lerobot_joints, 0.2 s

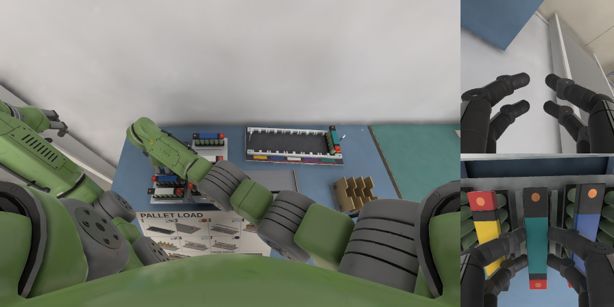R joints -54 37 24 29 145 108 19, 418 265 101, 1 0 -100, -100 -1 -1, 18, tips 18 -17 146, 18 17 146, -18 17 146, -18 -17 146. L joints 47 -13 74 85 114 159 16, 400 520 382, 38 32 -87, -65 76 0, 17, tips 18 16 146, 18 -17 147, -18 -17 146, -18 16 146. Torso joints 844. Base. Head 0 62. Camera 98 4 821, 47 0 -88, 0 -100 0
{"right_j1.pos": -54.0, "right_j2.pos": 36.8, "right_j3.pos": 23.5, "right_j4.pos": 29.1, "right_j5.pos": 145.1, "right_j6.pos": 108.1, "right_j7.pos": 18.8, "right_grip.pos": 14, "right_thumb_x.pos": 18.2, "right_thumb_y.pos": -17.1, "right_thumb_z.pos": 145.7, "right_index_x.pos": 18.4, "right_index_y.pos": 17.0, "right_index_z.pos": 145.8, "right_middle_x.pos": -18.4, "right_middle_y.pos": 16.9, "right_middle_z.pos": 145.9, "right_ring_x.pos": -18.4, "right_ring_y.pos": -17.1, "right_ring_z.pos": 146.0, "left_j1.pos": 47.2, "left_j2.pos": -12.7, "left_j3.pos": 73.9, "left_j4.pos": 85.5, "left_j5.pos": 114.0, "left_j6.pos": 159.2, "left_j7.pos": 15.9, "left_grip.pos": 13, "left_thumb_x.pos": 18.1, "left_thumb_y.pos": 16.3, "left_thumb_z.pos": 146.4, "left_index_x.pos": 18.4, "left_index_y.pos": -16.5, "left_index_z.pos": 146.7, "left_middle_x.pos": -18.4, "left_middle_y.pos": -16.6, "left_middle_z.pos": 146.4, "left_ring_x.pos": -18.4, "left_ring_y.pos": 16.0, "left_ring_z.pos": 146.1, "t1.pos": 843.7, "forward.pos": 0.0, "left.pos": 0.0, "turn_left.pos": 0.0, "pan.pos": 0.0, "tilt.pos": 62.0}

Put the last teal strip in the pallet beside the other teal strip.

{"right_j1.pos": -54.0, "right_j2.pos": 36.6, "right_j3.pos": 23.8, "right_j4.pos": 29.2, "right_j5.pos": 145.0, "right_j6.pos": 108.4, "right_j7.pos": 18.6, "right_grip.pos": 3, "right_thumb_x.pos": 18.1, "right_thumb_y.pos": 0.5, "right_thumb_z.pos": 138.2, "right_index_x.pos": 18.4, "right_index_y.pos": -8.0, "right_index_z.pos": 133.8, "right_middle_x.pos": -18.4, "right_middle_y.pos": -9.7, "right_middle_z.pos": 133.1, "right_ring_x.pos": -18.4, "right_ring_y.pos": 9.7, "right_ring_z.pos": 133.0, "left_j1.pos": 47.2, "left_j2.pos": -12.7, "left_j3.pos": 73.9, "left_j4.pos": 85.5, "left_j5.pos": 114.0, "left_j6.pos": 159.2, "left_j7.pos": 15.9, "left_grip.pos": 13, "left_thumb_x.pos": 18.1, "left_thumb_y.pos": 15.8, "left_thumb_z.pos": 146.5, "left_index_x.pos": 18.4, "left_index_y.pos": -16.6, "left_index_z.pos": 146.6, "left_middle_x.pos": -18.4, "left_middle_y.pos": -16.7, "left_middle_z.pos": 146.3, "left_ring_x.pos": -18.4, "left_ring_y.pos": 16.0, "left_ring_z.pos": 146.0, "t1.pos": 843.8, "forward.pos": 0.0, "left.pos": -0.1, "turn_left.pos": 0.0, "pan.pos": 0.2, "tilt.pos": 61.9}
